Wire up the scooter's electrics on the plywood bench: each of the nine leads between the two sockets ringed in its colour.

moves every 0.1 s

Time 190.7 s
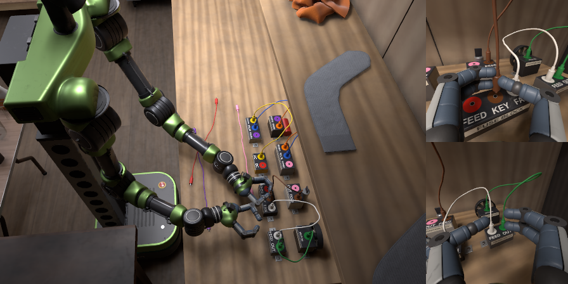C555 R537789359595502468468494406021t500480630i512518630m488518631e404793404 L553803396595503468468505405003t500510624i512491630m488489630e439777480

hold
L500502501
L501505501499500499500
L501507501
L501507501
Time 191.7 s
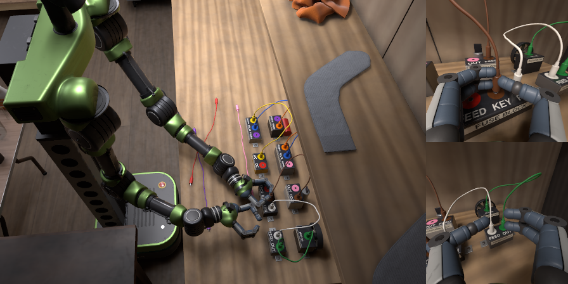C555 R537789359595502468468494406021t500480630i512518630m488518631e404793404 L554807395595501468468505405003t500510624i512491630m488488630e442775478

L497515502
L497517503
L496520503
L496518503
L496520503
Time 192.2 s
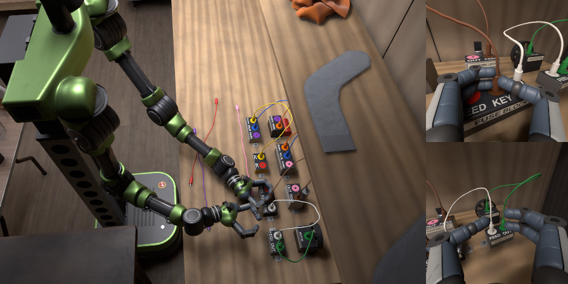C555 R537788360595502468468494406021t500480630i512518630m488518631e404793404 L554808396595500468468505405003t500510624i512491630m488488630e444773477

L496521503501500502500
hold
hold
hold
hold
L497513502501500502500
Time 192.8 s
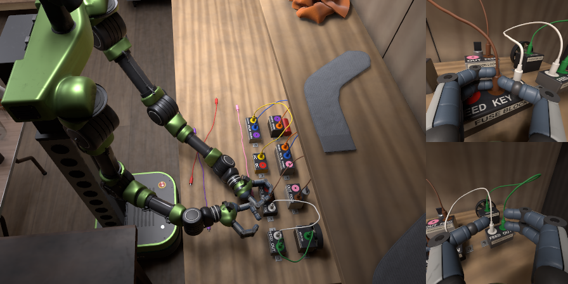C555 R537788360595502468468494406021t500480630i512518630m488518631e404793404 L554808396595499468468504405003t500509624i512490630m488488630e444773477

L498507502500500501500
L498502501500500500500
L499499501500500499500
L499498500t500486491i500514491m500516490
Lt500498500i500502497m500504496
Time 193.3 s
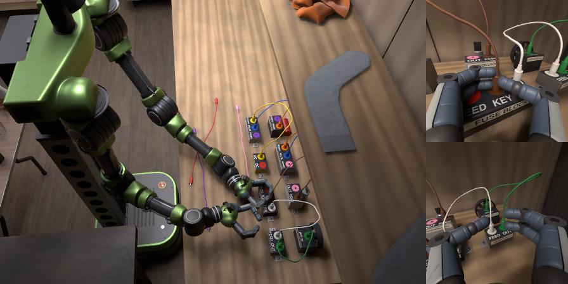C555 R537789359595502468468494406021t500480630i512518630m488518631e404793404 L554808396595499468468505405003t500510624i512491630m488488630e443775478

Lt500508505i500493501m500495500
Lt500510506i500492501m500494500
Lt500511506i500492501m500495501
Lt500505502i500496500m500497500
Lt500501500i500499500m500499500
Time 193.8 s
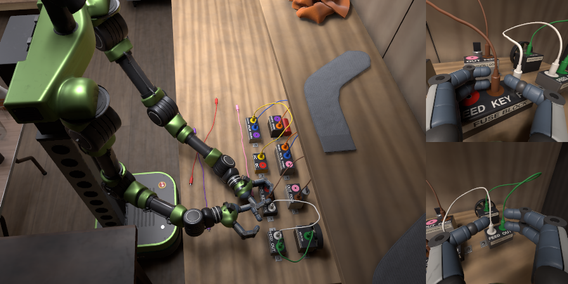C555 R537789359595502468468494406021t500480630i512518630m488518631e404793404 L554808395595499468468505406021t500520630i512482631m488482631e443774478

Lt500499499
hold
Lt500499500
hold
L498498501
L497495502
L495493503
L493491503
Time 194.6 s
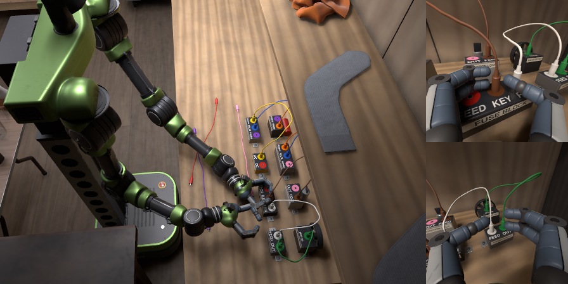C555 R537789359595502468468494406021t500480630i512518630m488518631e404793404 L554807396595499468468505405020t500519630i512482631m488482631e442775478

L491490504
L486487505500501500500
L481484507t500501500i500499500
L476480508500502500500
L473478510501501501500
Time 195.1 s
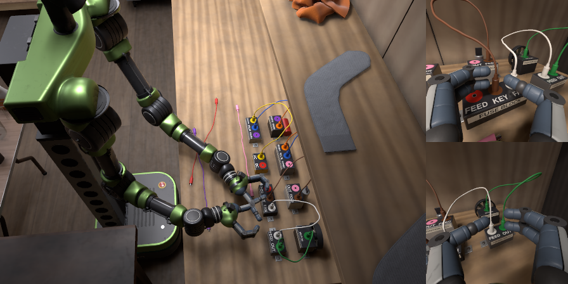C555 R537789359595502468468494406021t500480630i512518630m488518631e404793404 L549803397594499466466505406020t500519630i512482631m488482631e435781483

L470476511501501501500
L469476512502500501500
R499499504500499500500 L468476516502499501500
R498499510500497500500 L469477523501497501500
R495499524500494500500 L472481539501495501500
